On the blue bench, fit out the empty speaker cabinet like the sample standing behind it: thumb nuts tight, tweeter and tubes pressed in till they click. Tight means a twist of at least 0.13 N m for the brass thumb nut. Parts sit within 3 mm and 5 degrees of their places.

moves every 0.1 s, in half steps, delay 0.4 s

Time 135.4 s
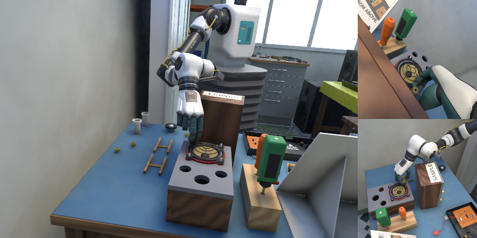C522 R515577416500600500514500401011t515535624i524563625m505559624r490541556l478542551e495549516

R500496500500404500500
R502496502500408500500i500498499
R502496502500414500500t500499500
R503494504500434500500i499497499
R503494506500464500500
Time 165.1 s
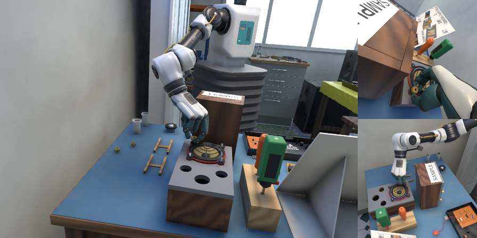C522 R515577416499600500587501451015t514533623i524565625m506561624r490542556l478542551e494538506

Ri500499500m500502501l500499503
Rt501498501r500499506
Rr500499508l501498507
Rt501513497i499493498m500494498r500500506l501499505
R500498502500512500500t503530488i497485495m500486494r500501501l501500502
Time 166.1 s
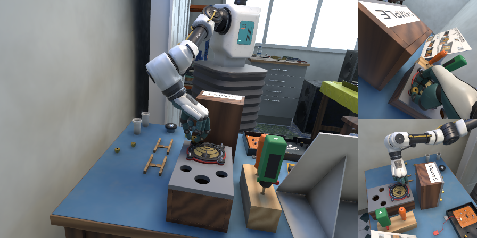C522 R516578416500600501598500479008t516538623i523562625m506559624r490541564l479540558e505532495

R505494503500596500500t502521490i496487495m500489495r500500497l500501498
R504496501500598500500t501517493i496490496m500492496l500501498
R504496501500584500500t501512495i497492497m500494497r499501498l500501498
R502494502498554500500t501510497i498493498m500496498
Rt501509497i498494498r500501499l500501499
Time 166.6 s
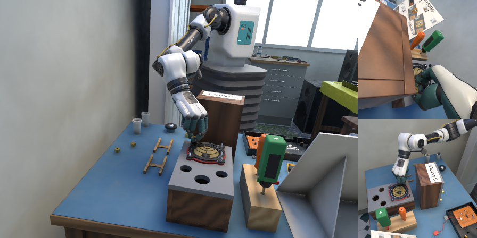C522 R516578416500600500561500421006t516538622i526561625m506559624r491540559l479540554e490540511

Rr500501499
Rt501512496i498493498
hold
R500496500500498500500t500505498i500497499m500498499
R500496500500494500500t500499500i500501500m500501500
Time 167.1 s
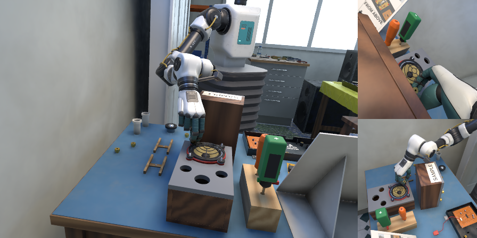C522 R516577416500600500518500402009t515536623i524561625m506559624r490541557l478541551e494548517

R500496500500468500500t500497500i500503500m500503500
R500496502500434500500
R498496502500410500500
R498496502500404500500i500499500
R500496500502402500500
R502496500500406500500
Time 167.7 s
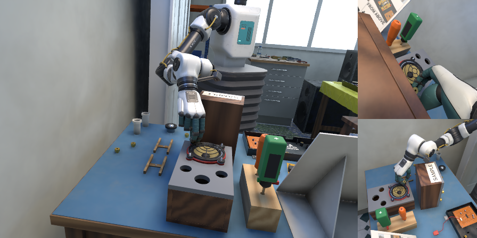C522 R516577416500600500524500403012t516534623i524562625m506560624r490542557l478542551e493547516

R502496502500412500500i500497499
R500496502500418500500i500497499
R503494504500442500500
R503496506500470500500i499496499
Ri499498500
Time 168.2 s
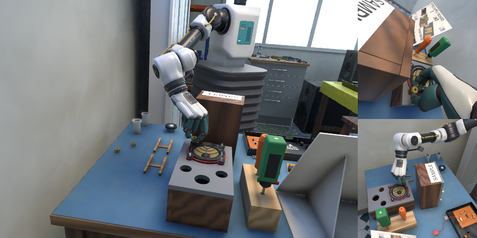C522 R516577416500600500584501446015t515533623i524565626m506562624r490542557l478542551e495538505

hold
hold
R501496504500502500500t500497501i500499500m500501501r500498509l501497508
R501496504500510500500t501509498i499494498m500496499r500499508l501497507
R499496504498536500500t503525490i498486495m499488495r500500505l501499504
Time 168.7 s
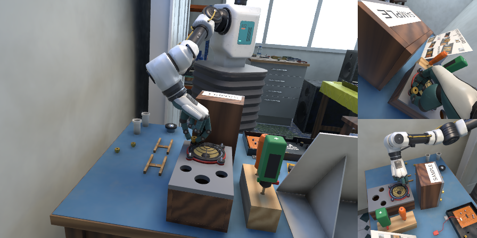C522 R516578415500600500599500484014t515533623i524563625m506562624r490542557l478542551e505531494

R499496504498562502500t505540479i497479491m499481490r500501498l500501498
R499496506500580500500t505537479i496478491m499482491
R501496506500588500500t506535481i496477490r500500497
R503494507500594498500t508530484i496477491r500500497l500501498
R505494507498596500500t508526487i497481492m497486493l500501498
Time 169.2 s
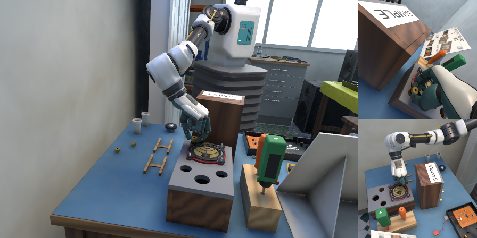C522 R516578415500600500597500475010t516536623i524562625m506560624r490540564l479539558e502533497

R508494509500598500500t510517493i491487495m497491496r500501497l500501498
R509494504498590500500t508509498i491492498m498498501r500501497l500501498
R506500501500560498500t506502501m499499501l500501498
Rt505499502i496490498m500500501r499501498
Rt505497502i497492498m501502501
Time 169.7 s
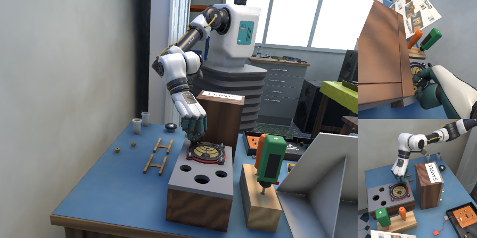C522 R515578416500600500557501418000t509546619i531558624m507552621r490541559l478541554e489541513

Rt505496502i498493498m501502501
Rt504495502i498495498m500501500r500500501l501499501
Rt502499501i499498500
Rt500501500i500501501m500499500r501500500l500501500
Rt500499500i501503501m500501500r500500499l500501499
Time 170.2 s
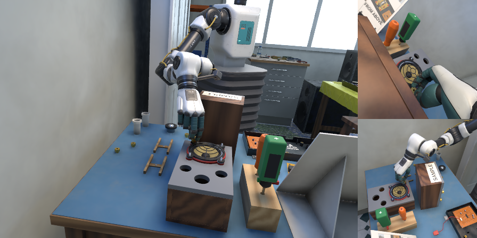C522 R516576416500600499518499402000t511545621i525561626m506555624r490542556l478542551e493547516

Rt501497500i501505500m500503500
Rt502489502i500508499m500508500r500499502l500498502
Rt504483503i499505498m500508500r500497503l500499503
Rt506479504i499502499m500507501r500499506l500499504
Rt507480504r500499504l500499502
Rt503493501i499499500r500500503l501498504
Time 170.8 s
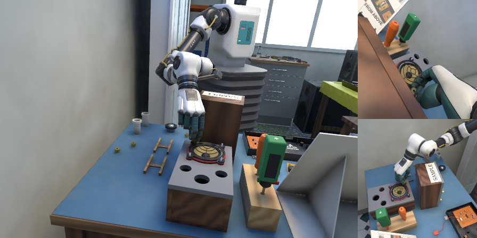C522 R516576416500600500519499402001t510544620i525563627m506557624r490542556l478542551e493547516

Rt500502500r500500502
Rt499506500r500500502l501499504
Rr500500502l500500502
Rr500500502l500500502
Rr500500502
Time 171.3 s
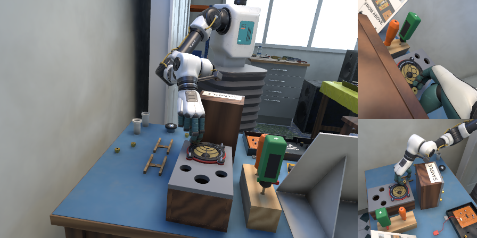C522 R516577416500600500519500402030t516521625i524567625m506566625r490540562l478540555e493548516

hold
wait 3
R502498500i500500501
hold
hold
hold
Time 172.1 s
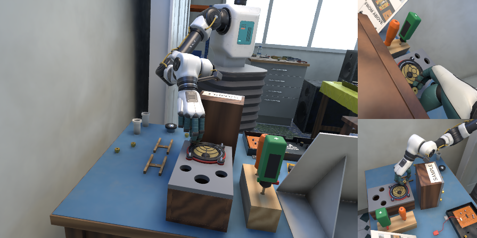C522 R516577416500600500519500402024t515527625i523566625m506566625r490540566l478539560e494548516

R500498502500464502500t500502500i501500500m500499500
R500498502500428502500
R498498500500406500500
R500496500500404500500
R500494500500406500500
R502494500500410500500
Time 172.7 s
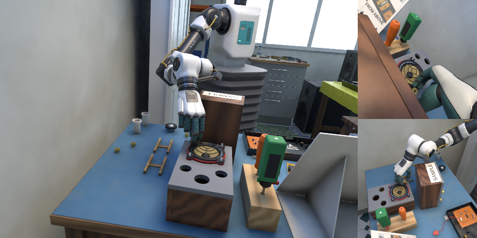C522 R516577416500600500525500403023t515527625i523564626m506566625r490540566l478539560e493547516

R502496502500414500500i499500500
R502496502500418500500
R503496504500442500500
R503496504500470498500m501501501
hold
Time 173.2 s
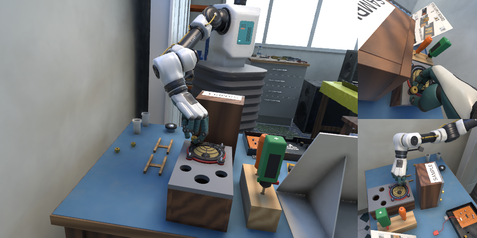C522 R515578416499600501584501447021t516529625i524565626m506565625r490540566l478539560e495538505

Rm501502501
hold
hold
R503496504500502502500t499504499i500499499m500497500
R503496504500510502500t500507498i500496499m499497499
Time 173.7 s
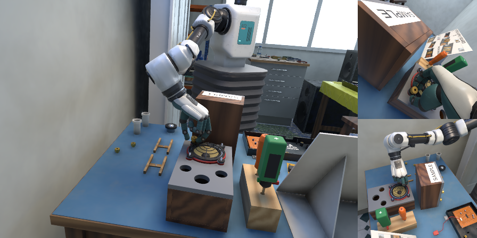C522 R516578415501600500599500484020t516529625i523565626m506563625r490540566l478539560e505531494

R501496504498536502500t502521493i499489497m499490496r500501498l501500498
R499496506498562500500t504534484i498481493m499484492r500500497l501500497
R500496508498580500500t506541476i497477490m499481489
R503496506500590498500t507536478i496476489m499487493r500500497l501500497
R507494505500594498500t508533482i494475490m500491496r500500497
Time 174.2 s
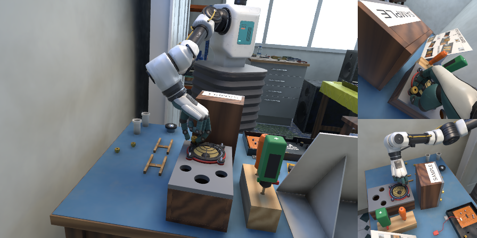C522 R516578415500600500598500482016t515532624i523564625m507562625r490540566l478539560e505532494

R511492504498596498500t511522489i490481492m501495498l501500498
R511492502498596500500t508517493i491486496m500496500r500500497l500500498
R508498500500590500500t508511497i499485496m500500501l500500498
R507502503500560500500t506504500i500489497m500500501r500501497l500500498
R505504503500528500500t506500501i499493498m501501500l500501498
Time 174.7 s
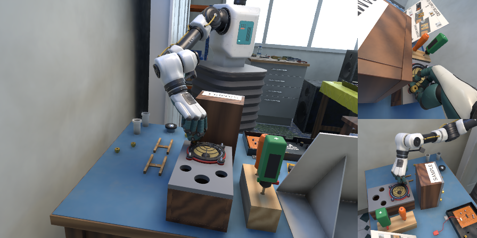C522 R515578416500600501569501428000t509545619i530560624m505550620r490540561l479539556e491540511

R505504503t506498501i499495498m501501500
Rt506496502i499496499m501501501r499501499
Rt505495502i500497499m500502501r499501500l500501500
Rt505494502i500498499r499501501l500501501
Rt505490503i500502500m500505501r500500503l500500503
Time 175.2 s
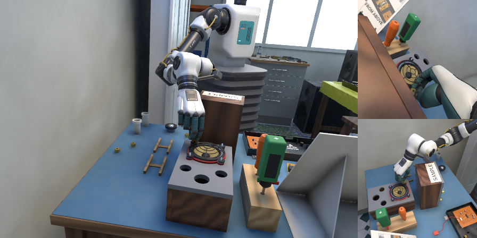C522 R516576416500600499518499402000t510545621i524560626m506555624r491541558l479539553e493547516

Rt505485503i500506500m500508501r500499508l501499506
Rt505485503i500506500m500508500
Rt505485503i500505500l500499504
Rt504490502m500503500r500500502
Rt501497500r500500501l500500501
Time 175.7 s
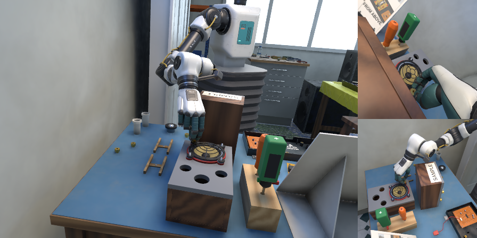C522 R516576416500600499518499402001t510542621i524560625m506558625r490541558l478541553e494548516

Rt500501500
hold
Rt499502500
Ri500502500
hold
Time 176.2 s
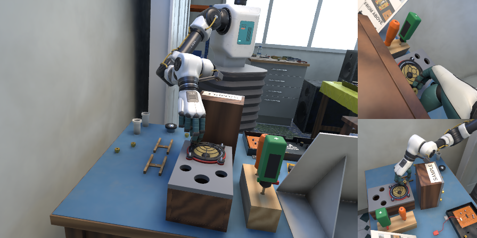C522 R516577416500600500518500402026t516525625i524565625m506566625r490540566l478539559e494548516

hold
R500498502500464500500t500502500
R500498502500426500500t501508498i500498500m500497499r500500499
R498498500500404500500t501516496i499494499m500493498r500500497l500500498
R500496500500404500500t502523492i499489497m500489496l501500497
R500494500500406500500t501515495i499492498m500492497r500500497
R502494500500410500500t499491502i500502501m500504502r500500502l500500502
R502494500500412500500t499488503m500508503r500500502l500500502
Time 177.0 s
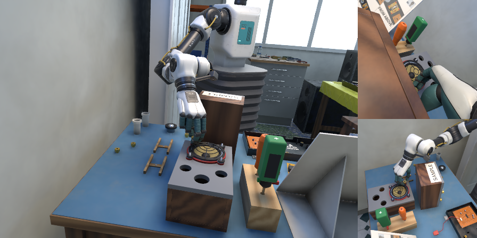C522 R516578416500600500538500408022t515529624i524566625m506566625r490540566l479539559e491545515

R502494500500418500500t499487503i500501501m500509504
R503496504500444500500t500495501m500504501r500500502l500500501
R503496506500474500500t500501500m500502501r500500501
R501498506
hold
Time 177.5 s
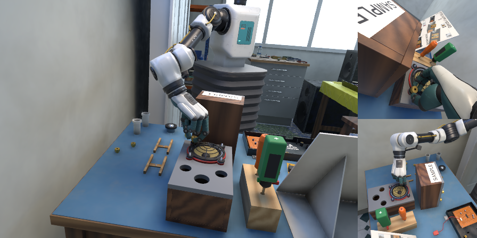C522 R516578416499600500591501460017t515532624i523565625m506562624r490540565l479539558e498536502

hold
R501498504500502500500t500503499i500497499m500499500
R501498504500508500500t501514496i499491498m500494498r500500499l501500499
R501498504500534500500t503530488i498483494m499487494r500500497l501500497
R499496504498562502500t506541478i496477490m499480490
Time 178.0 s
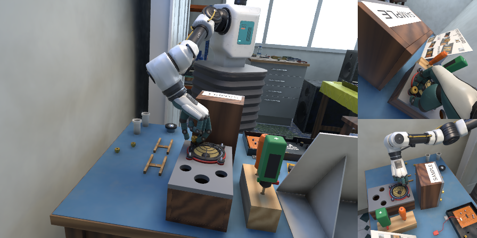C522 R516577416500600500599500484022t515528625i524565626m506565625r490540566l478539559e505531494

R499494506498582500500m499485492r500500497
R503494506498588500500t505530485i496478491m500492497r500500497l501500498
R507494505500594498500t505523489i499478491m500501501l501501498
R509494502498596498500t504518492i501483494m501507504r500500497l500501498
R509494502498598498500t504518492i500484495m501508504r500500497l500500498
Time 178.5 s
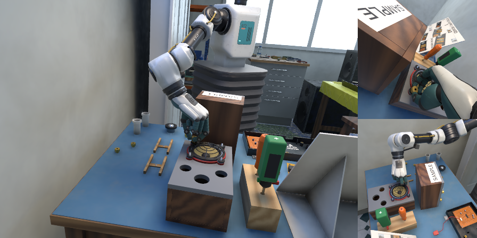C522 R515578416499600500591501458003t514539622i523563625m506552620r490540563l479539557e499536500

R508494500498590500500t505516494i498486496l500500498
R508494500500560500500t506513495i497488496m500507504r500501497l500501498
Rt506509497i497490497m500509505l500501498
R504496497500506500500t506505498i497491497m501511505
Rt506502500i498493498m501512506r500501499l500501499
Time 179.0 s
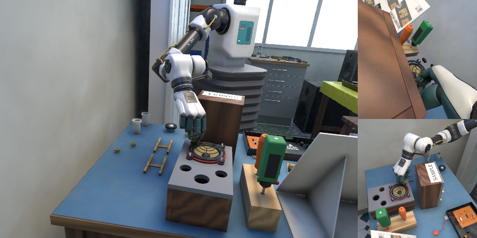C522 R516578417500600500536500407002t512540622i525562625m506551620r490540559l479540554e490544515

Rt505502500m500502500
Rt505507498i499493498m500497498
Rt502504499i499497499m500497499
R502496502500496500500t499501499i500501500m500501501r500499500l500499500
R500496502500474500500t499498499i500503500m500505501
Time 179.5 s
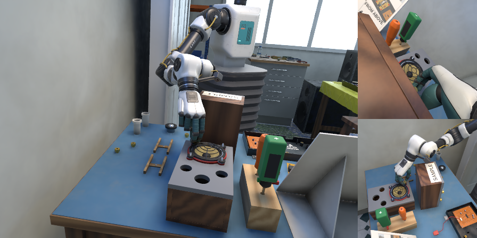C522 R516578416500600499518499402011t514536623i524561625m506562625r490541557l478541551e494548517

R500496502502440502500t500498500i500503500m500504501
R498496500502416502500m500502500
R498496500500404500500
R498498500500404498500
R500496500500406500500
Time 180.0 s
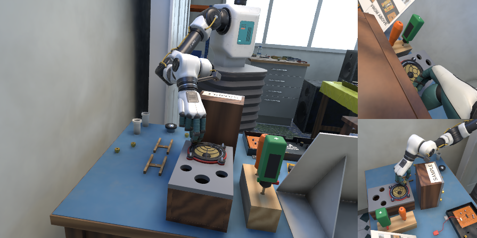C522 R516578416500600500528500404014t513534623i524563625m506562625r491541557l478541551e493547516

R502496502500412500500
R502494502500416500500i500498499
R503494504500436500500
R503494506500464500500i500497499
R499496506i499497500
